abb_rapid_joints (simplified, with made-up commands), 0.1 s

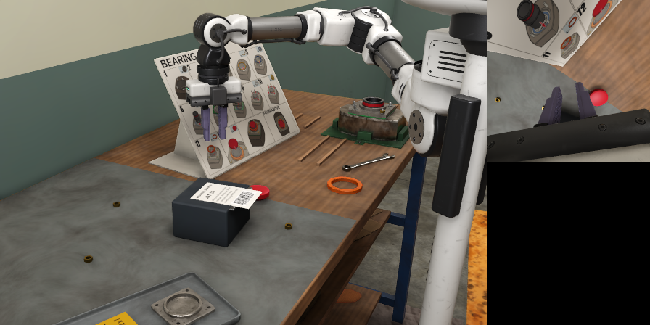R joints 31 108 -84 106 -71 91 95, 672 192 969, -1 0 -100, -33 -94 0, 24. Torso joints 581. Base. Camera -245 845 1360, 72 -58 -38, -63 -78 0
MoveAbsJ [31.4,107.9,-83.8,105.6,-70.8,90.9,94.5], v10, fine, tool0;
g_MoveTo 23.9;
Set_torso [580.8];
Set_base [0.0,0.0,0.0];

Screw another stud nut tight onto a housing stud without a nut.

MoveAbsJ [24.1,108.1,-84.1,105.1,-70.7,90.7,92.4], v400, fine, tool0;
Set_base [-0.1,-0.2,0.0];
